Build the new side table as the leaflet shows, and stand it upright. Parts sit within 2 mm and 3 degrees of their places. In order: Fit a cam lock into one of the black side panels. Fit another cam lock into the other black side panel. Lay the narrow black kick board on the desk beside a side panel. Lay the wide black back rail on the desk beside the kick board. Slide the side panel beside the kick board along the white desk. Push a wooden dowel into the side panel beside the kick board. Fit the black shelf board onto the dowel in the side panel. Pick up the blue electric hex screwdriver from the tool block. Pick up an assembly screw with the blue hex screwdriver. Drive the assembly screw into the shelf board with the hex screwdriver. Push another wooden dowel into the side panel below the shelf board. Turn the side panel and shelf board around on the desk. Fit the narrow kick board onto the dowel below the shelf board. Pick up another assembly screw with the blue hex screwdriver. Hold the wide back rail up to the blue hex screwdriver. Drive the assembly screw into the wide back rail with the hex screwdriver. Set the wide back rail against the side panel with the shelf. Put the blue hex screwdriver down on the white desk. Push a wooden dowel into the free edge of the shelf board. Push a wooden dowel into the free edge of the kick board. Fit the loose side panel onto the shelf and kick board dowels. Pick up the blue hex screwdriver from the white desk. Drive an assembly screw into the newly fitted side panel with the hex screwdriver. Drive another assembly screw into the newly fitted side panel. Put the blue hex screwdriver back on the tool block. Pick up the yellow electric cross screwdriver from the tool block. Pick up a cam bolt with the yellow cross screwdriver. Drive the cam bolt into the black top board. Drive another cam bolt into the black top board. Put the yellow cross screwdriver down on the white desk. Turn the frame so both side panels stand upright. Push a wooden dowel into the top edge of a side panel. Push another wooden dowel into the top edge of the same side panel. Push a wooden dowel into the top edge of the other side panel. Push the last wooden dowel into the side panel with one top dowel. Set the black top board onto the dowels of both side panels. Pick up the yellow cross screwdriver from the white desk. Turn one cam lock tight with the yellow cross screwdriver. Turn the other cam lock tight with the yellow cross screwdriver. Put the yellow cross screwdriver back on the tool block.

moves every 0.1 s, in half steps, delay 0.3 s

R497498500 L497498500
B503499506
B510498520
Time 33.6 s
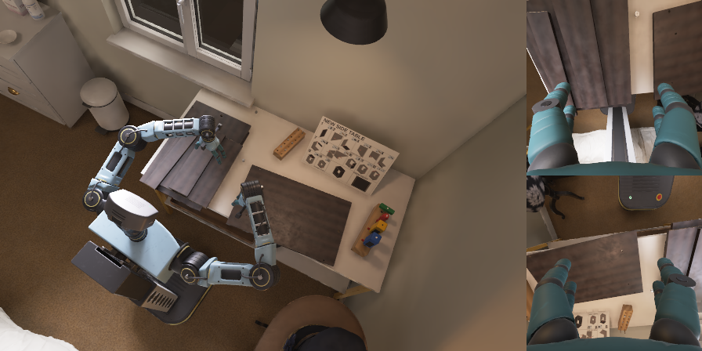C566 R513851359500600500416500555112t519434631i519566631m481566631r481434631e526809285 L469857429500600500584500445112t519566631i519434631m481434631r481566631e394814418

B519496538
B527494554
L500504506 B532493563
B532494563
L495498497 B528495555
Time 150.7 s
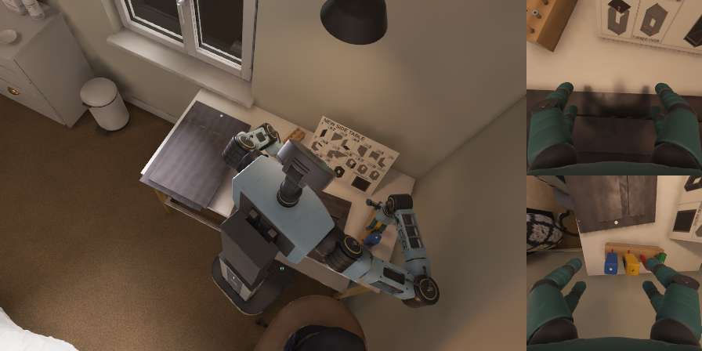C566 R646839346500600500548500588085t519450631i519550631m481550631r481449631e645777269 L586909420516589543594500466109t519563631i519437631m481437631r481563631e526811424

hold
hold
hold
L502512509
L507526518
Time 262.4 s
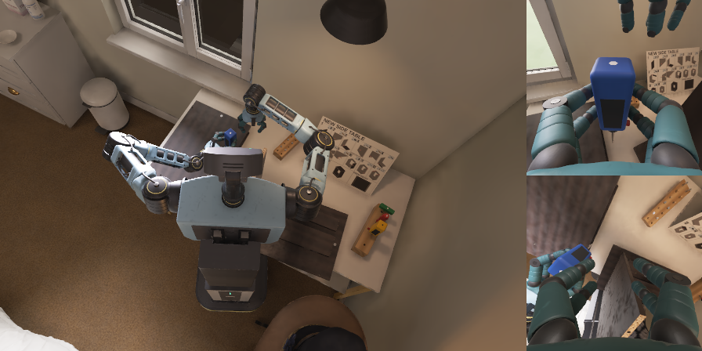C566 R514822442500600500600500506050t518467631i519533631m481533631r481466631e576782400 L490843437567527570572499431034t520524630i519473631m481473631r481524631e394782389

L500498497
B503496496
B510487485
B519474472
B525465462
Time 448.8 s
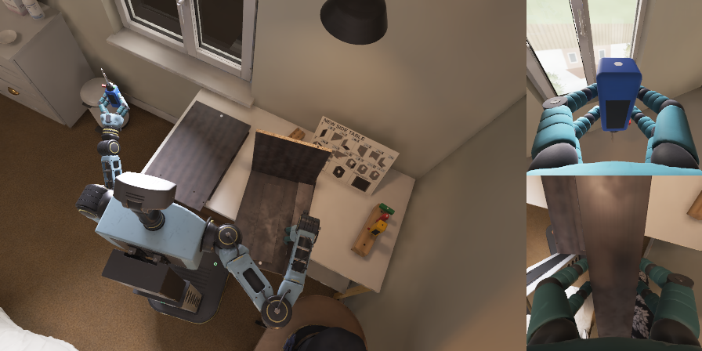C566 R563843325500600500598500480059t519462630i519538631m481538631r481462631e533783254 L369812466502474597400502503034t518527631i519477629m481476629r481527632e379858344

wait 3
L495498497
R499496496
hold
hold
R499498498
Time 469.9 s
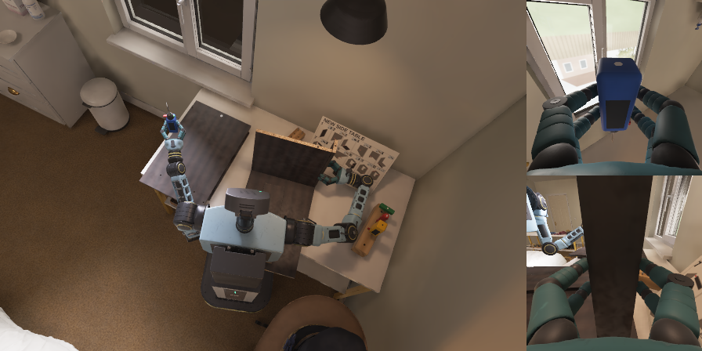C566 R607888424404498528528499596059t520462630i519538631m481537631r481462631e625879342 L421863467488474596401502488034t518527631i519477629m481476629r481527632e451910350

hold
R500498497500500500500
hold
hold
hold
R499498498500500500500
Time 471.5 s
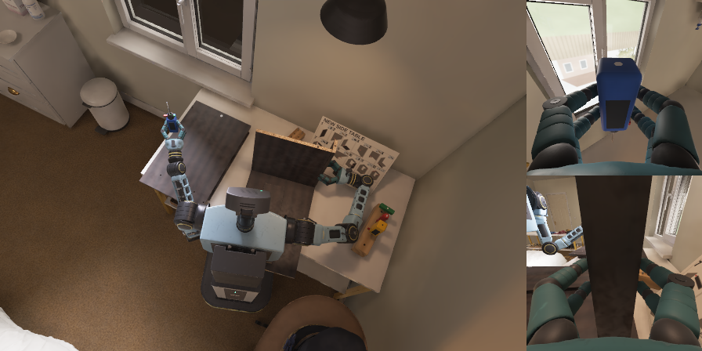C566 R607888424404499528528499596063t519460630i519540631m481539631r481460631e625879341 L422863468488474596401502488034t518527631i519477629m481476629r481527632e451910349

Rt500493501i500507500m500508500r500493500
Rm500502500
Rt499501500
R499500498
R503504500
R508508501501500502500
R519508497
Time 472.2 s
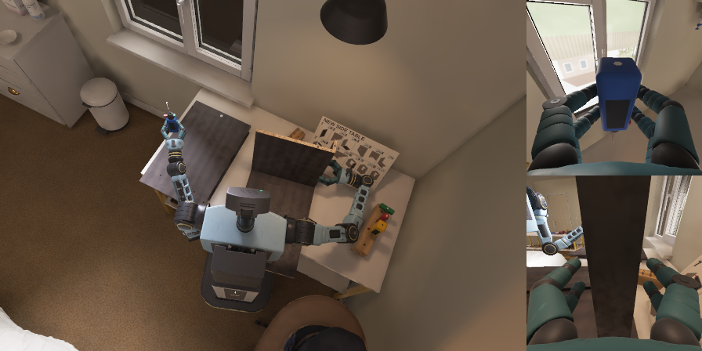C566 R607888424404498528528499596086t519448631i519551631m481551631r481448631e625879341 L422863468488474596401502488034t519527631i519477629m481476629r481527632e451910349

R526504494
R535502489
R540500485
R541500484
R538498486502500499500
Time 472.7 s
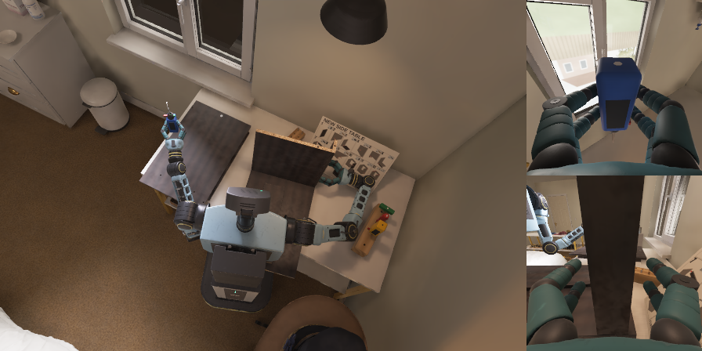C566 R611889424404497528528499596086t518449631i519551631m481551631r481448631e625879343 L422863468488474596401502488034t519527631i519477629m481476629r481527632e451910349

R526498491
R513498494
hold
hold
hold
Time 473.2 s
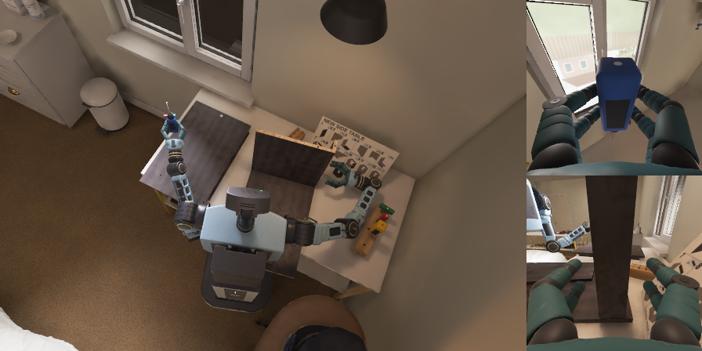C566 R618889422404498528528499596086t518449631i519551631m481551631r481448631e625877346 L422863468488474596401502488034t519527631i519477629m481476629r481527632e451910349

L499496498
L504480499501500507500
L520444502504502520500e482498523
L541404502505506537500e456496534
L561382498510510552500e426492539
L574382492512514561500e396484532
L584396485516516565500e372472521
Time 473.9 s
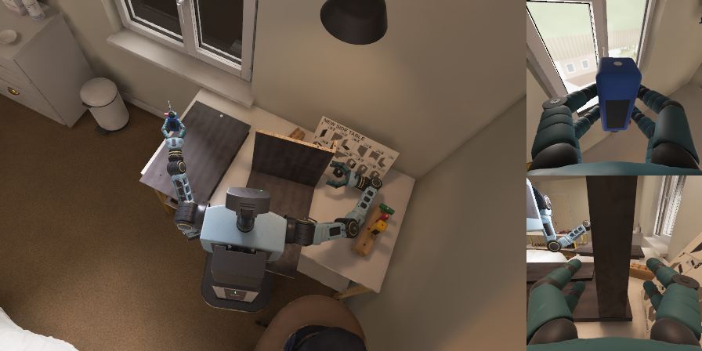C566 R619890421404498528528499596086t518449631i519551631m481551631r481448631e625876347 L423860468489473596401499488034t519527631i519477629m481476629r481527632e451910350

L588414481517520567500e354456513
L593432477518522568500e340438506
L596448472521526569500e336418504
L599462469524528569500e341398503
L603476464527532569500e353382506
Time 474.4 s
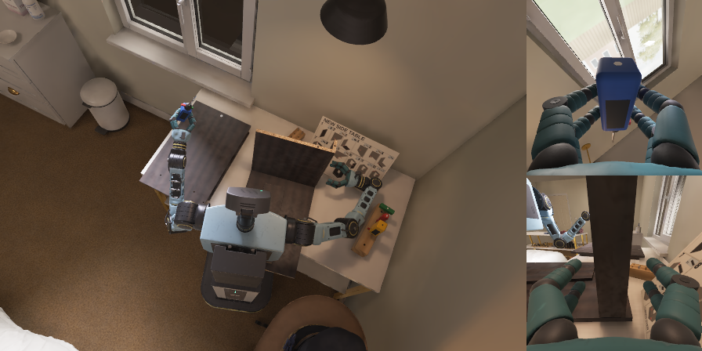C566 R619890421404498528528499596086t518449631i519551631m481551631r481448631e625876347 L440837467513465593411455496034t519527631i519477629m481476629r481527632e431906356

L609488458529534569500e373370510
L617504449535538570500
L626524436541544570500
L627550425544548568500
L610566423540546557500
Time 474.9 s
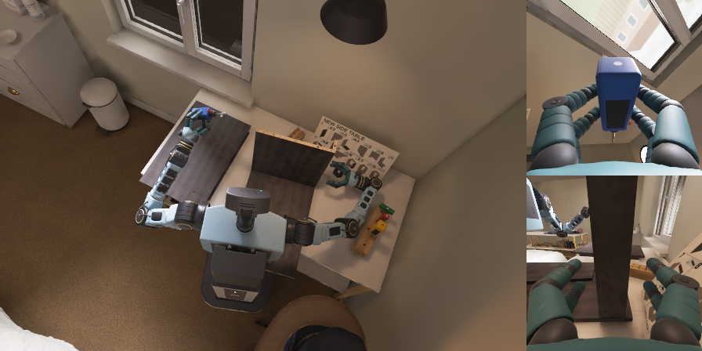C566 R619889421404498528528499596086t518449631i519551631m481551631r481448631e625877347 L462831460548464580442419499034t519527631i519477629m481476629r481527632e401887357

L581566435530536542500e480456514
L546548456519524526500
L521526475
hold
hold
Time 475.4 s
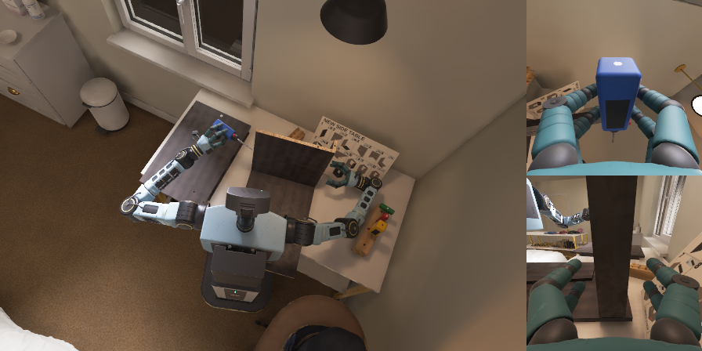C566 R619890421404498528528499596086t518449631i519551631m481551631r481448631e625876347 L485841446580472553476404486034t519527631i519477629m481476629r481527632e390869361

hold
hold
R500502494505498493500
R505504491510496487500
R508508485515492477500
R511512483520490470500
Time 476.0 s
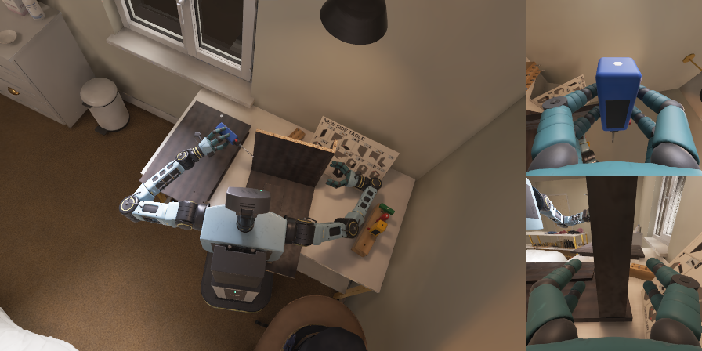C566 R619890421404498528528499596086t518449631i519551631m481551631r481448631e625876347 L487843444583474549479403484034t519527631i519477629m481476629r481527632e390868361

R512512480521490466500
R515512477523488462500
R515510477525488461500
R515508477525488461500
R515506477525488461500
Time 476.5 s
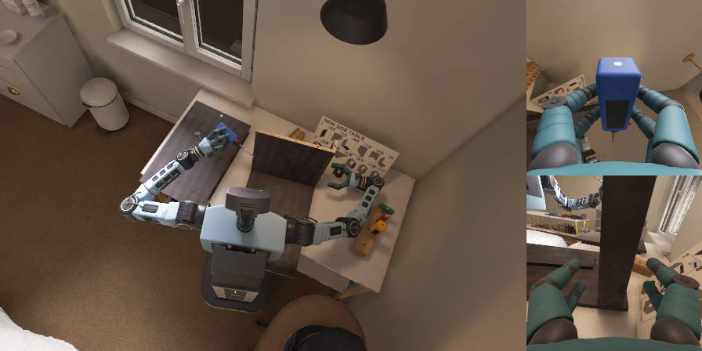C566 R621892419403510524522485596086t518449631i519551631m481551631r481448631e626874347 L487843444583474549479403485034t519527631i519477629m481476629r481527632e390868361

R514504476525488461500
R514502476525488461500
R514500476525488458500e520470462
R514498476523488459500e519464458
R514496476525488461500e520458455
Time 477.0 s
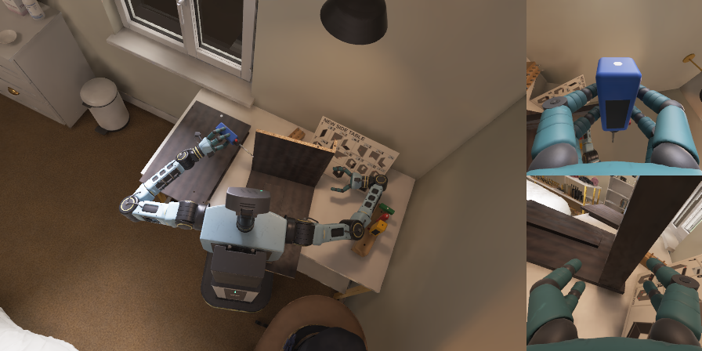C566 R624894415407532519507464593086t518449631i519551631m481551631r481448631e629870342 L487844444583474549479403485034t519527631i519477629m481476629r481527632e390868361

R514494476525488461500
R514492476525488461500
R514490476525486461500
R511488475525486461500
R511486475525486461500
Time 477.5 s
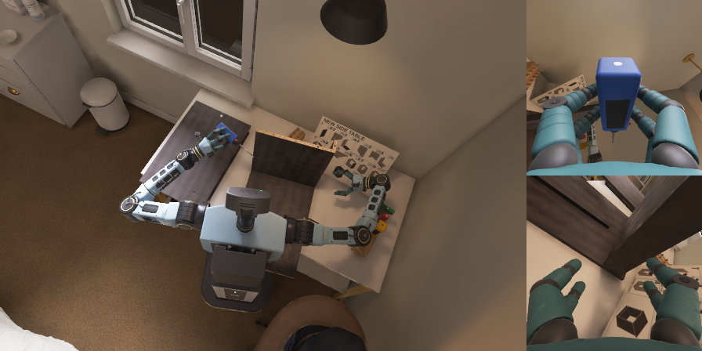C566 R627895410418553520487449585086t518449631i519551631m481551631r481448631e633863333 L487843444583474549479403484034t519527631i519477629m481476629r481527632e390868361

R511484475525488461500
R512480474525488461500
R514478476525488461500
R514478476525488461500
R514476476525488461500
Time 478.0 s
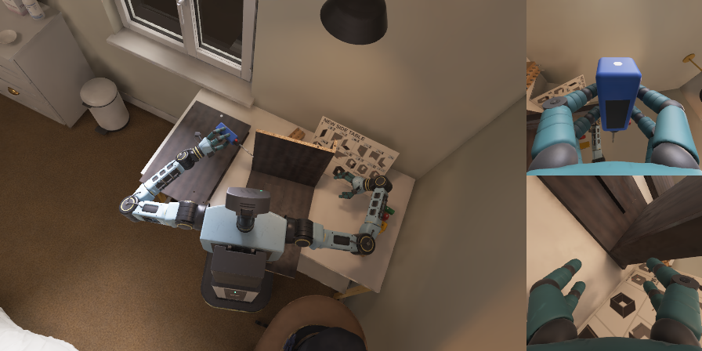C566 R630893406433570524464441573086t518449631i519551631m481551631r481448631e634860323 L487843444583474549479403484034t519527631i519477629m481476629r481527632e390868361

R512474474525488461500
R512472474525488461500
R512472474523488462500
R514470476523488462500
R514468476523488462500
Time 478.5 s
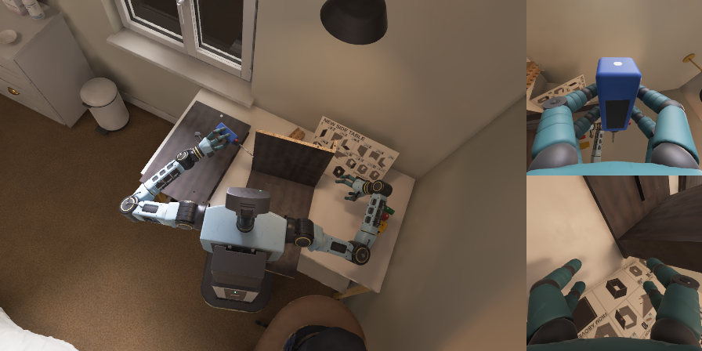C566 R634889401452581533443442558086t518449631i519551631m481551631r481448631e630867316 L487843444583474549479403484034t519527631i519477629m481476629r481527632e390868361

R512466474525488461500
R512464474525488461500
R512462474525488461500
R512460474525488461500
R512458474525488461500
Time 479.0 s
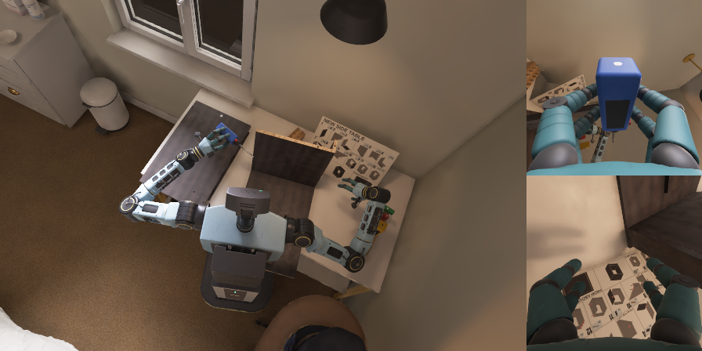C566 R637883397472585545424452543086t518449631i519551631m481551631r481448631e626873311 L487843444583474549479403485034t519527631i519477629m481476629r481527632e390868361

R514456476525488461500
R514454476523488462500 Lt499459479i501551455m501551456r501444459
R514452476525488461500e477516482 Li501551455m501551456r501444459
R512452477523488462500 Li501551455m501551456r501444459
R512452477523488462500 Li501551455m501551456r501444459
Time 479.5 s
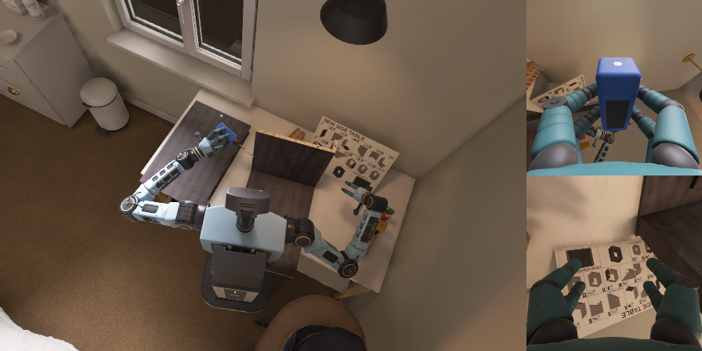C566 R640875392491581558409469529086t518449631i519551631m481551631r481448631e620879306 L487843444583474549479403485034t519527631i519477629m481476629r481527632e390868361

R510454478521488466500 Li501551455m501551456r501444459
R510460481520490470500 Li501551455m501552456r501444459
R507468484515494477500 Li501551455m501552456r501444459
R504480489 Li501551455m501551456r501444459
R502490493505498493500 Li501551455m501551456r501444459
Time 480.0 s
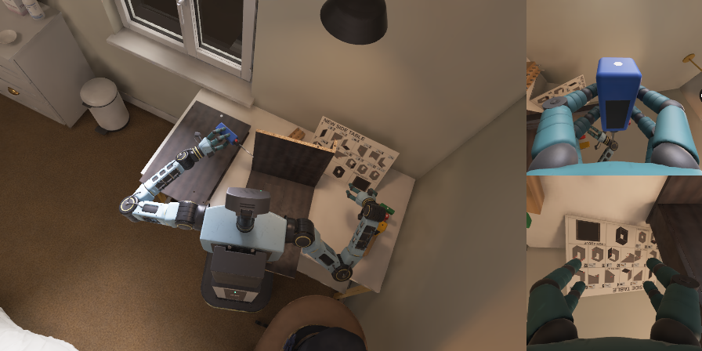C566 R643865388506570571402491517086t518449631i519551631m481551631r481448631e616882303 L487843444583474549479403485034t518527631i519477629m481476629r481527632e390868361

Li501551455m501551456r501444459
Li501551455m501552456r501444459
Li501551455m501552456r501444459
Li501551455m501551456r501444459
Li501551455m501551456r501444459 B501503497
